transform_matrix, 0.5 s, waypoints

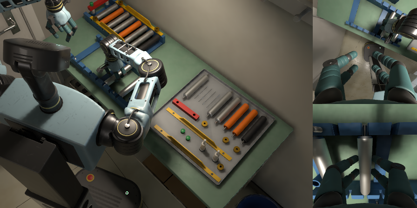R 488 48 52, 1 0 -100, 39 92 0, 25, tips 19 -20 130, 19 21 131, -19 21 131, -19 -20 130. L 404 199 352, 0 0 -100, 0 -100 0, 32, tips 19 24 131, 19 -24 130, -19 -24 130, -19 24 131. Base. Camera -286 -472 1264, 49 20 -85, 38 -93 0
right matrix: -0.923 0.385 0.008 0.488 0.385 0.923 -0.005 0.048 -0.009 -0.001 -1.000 0.052; gripper: 0.025; thumb: 0.019 -0.020 0.130; index: 0.019 0.021 0.131; middle: -0.019 0.021 0.131; ring: -0.019 -0.020 0.130
left matrix: 1.000 0.000 -0.001 0.404 0.000 -1.000 -0.001 0.199 -0.001 0.001 -1.000 0.352; gripper: 0.032; thumb: 0.019 0.024 0.131; index: 0.019 -0.024 0.130; middle: -0.019 -0.024 0.130; ring: -0.019 0.024 0.131
base: 0.000 0.000 0.000

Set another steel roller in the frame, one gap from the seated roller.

right matrix: -0.922 0.386 0.009 0.488 0.386 0.923 -0.005 0.043 -0.010 -0.001 -1.000 0.082; gripper: 0.028; thumb: 0.019 -0.022 0.130; index: 0.019 0.022 0.130; middle: -0.019 0.023 0.131; ring: -0.019 -0.021 0.130
left matrix: 1.000 0.000 0.000 0.404 0.000 -1.000 0.000 0.199 0.000 0.000 -1.000 0.352; gripper: 0.033; index: 0.019 -0.025 0.131; middle: -0.019 -0.025 0.131
